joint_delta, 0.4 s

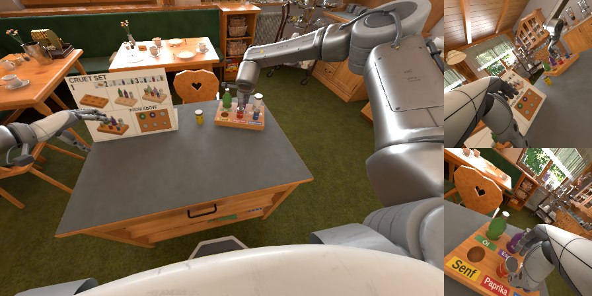R joints 96 50 -105 80 -113 56 -96, 750 -217 919, 3 -1 -100, 93 -36 3, 45, tips 14 21 134, 25 82 136, 6 81 136, -11 82 132. L joints 4 92 -17 111 -58 18 141, 555 360 1004, 35 -24 -90, -75 51 -43, 104, tips 9 10 133, 25 -113 134, 6 -113 135, -11 -113 131. Torso joints 691. Base. Camera 130 -11 1383, 61 -10 -79, -17 -99 0

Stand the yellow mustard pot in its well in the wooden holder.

R513494504516502518513514t499492501i500508500m500508500r500508500 L499500501500501500499500t500501500i500499500r500499499 B500500500
